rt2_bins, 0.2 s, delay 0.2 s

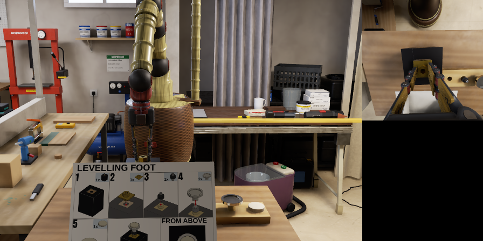R 657 89 196, -1 0 -100, -23 97 0, 31. Camera 1952 456 666, -96 -16 -25, -17 99 0

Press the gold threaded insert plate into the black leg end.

0 128 128 126 128 128 128 218
